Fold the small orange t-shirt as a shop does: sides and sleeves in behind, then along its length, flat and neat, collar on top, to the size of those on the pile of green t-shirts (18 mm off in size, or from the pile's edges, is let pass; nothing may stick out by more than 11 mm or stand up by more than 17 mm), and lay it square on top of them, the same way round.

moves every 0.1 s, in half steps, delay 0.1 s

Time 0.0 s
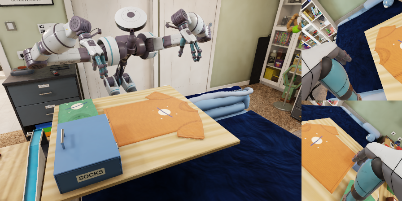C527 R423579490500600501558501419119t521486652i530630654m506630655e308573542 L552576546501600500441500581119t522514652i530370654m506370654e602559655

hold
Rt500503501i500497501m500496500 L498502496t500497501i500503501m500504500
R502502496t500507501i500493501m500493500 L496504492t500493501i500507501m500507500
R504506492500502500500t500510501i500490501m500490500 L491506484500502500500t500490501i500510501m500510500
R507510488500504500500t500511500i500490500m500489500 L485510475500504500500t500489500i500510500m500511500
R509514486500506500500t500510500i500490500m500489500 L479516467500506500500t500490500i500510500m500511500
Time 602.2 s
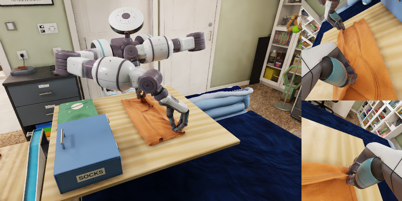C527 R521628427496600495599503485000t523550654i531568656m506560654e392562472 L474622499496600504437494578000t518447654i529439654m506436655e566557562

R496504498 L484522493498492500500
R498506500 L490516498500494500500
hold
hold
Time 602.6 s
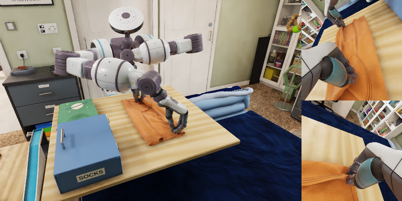C527 R520629427496600495599503485000t523550654i531568656m506560654e391563472 L471626497496600504433495574000t518447653i529439654m506436655e561559558

hold
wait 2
R496502498500500496500
R494506498500500492500t501525490i498483493m500495497
R492508496500500492500t500505496i499498497m499508499
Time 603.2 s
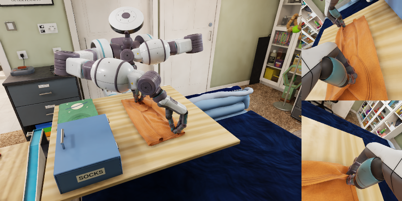C527 R520629426498600495599501485000t523550654i531568656m506560654e390563472 L471626497496600504433495574000t518447653i529439654m506436655e561559558

R494508498500498492500t499487499i499514500m500520501
Rt499482500i500513499m500517501
R498502500500500498500t499481501i500515500m500516501
Rt500491500i500506500m500507500
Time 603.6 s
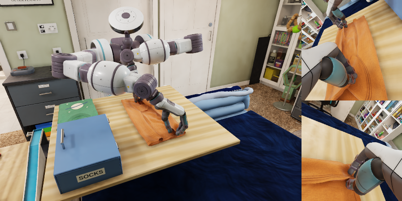C527 R519631426502600495599497486021t521537653i530579655m506578655e387565472 L471626497496600504433495574000t518447653i529439654m506436655e561559558

Rt500498500
hold
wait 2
R500492500 L502498500
R500480500 L504494502500500502500
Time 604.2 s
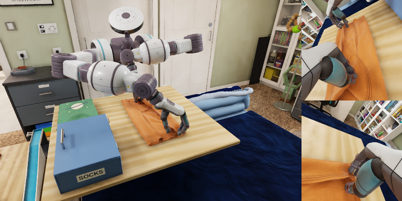C527 R519630426502600495599497486031t521532654i530584655m506583655e386565472 L471626497496600504433495574000t518447653i529439654m506436655e561559558

R500462498 L506488504498500504500
R500452498e498486502 L510484504496502504500
R498452500500496500500e498492502 L514480507494502506500
R494462500500492500500 L514480507494502506500
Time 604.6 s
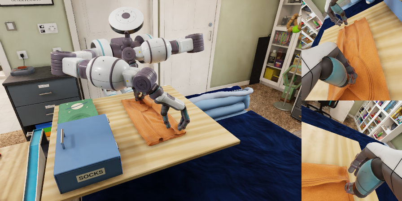C527 R519622426503600495599497486031t521533654i530584655m506583655e386563472 L473624498494600502434495575000t518447653i529439654m506435655e563559560

R488470499500488502500 L514478505496502506500
R482476501502486502500 L514478505496502506500
R474480505502484502500 L514480507494500508500e523494527
R470480507502484502500 L516482507494500508500
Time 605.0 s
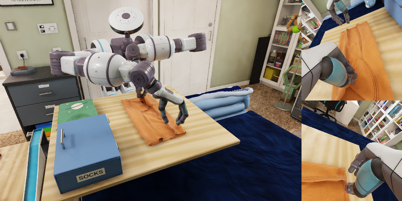C527 R516616426502600496600497495031t521533654i530584655m506583655e385562472 L475619499489599498435495576000t518447653i529439654m506435656e569559565

R464482508502484502500 L516480507494504508500
R458484510504484502500 L516482507494506508500
R449486512504484502500 L516482507494506510500
R443486513502484502500 L516484507494506510500
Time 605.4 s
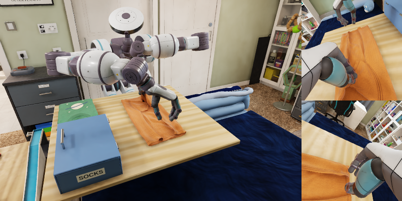C527 R508612428502600497600498507031t521533654i530584655m506583655e380563473 L478615500483598493438495578000t518447653i529439654m506435656e575559571

R437488517502486502500 L516484507494508510500
R435490521504486502500 L516484507494508510500
R429492521504484502500 L516484507494508510500
R425494521502484502500 L516486505494506510500
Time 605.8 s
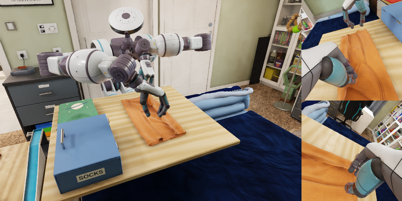C527 R494610432501600498598499518031t521533654i530584655m506583655e370564475 L481612501476597490442494582000t518447653i529439654m506435656e581561579

R427496521504486502500e443512513 L514488505494506510500
R435498519504488502500e451516512 L512490505494506508500
R451500514502492502500 L508494504496504506500
R467502511502494502500 L506496502498502504500
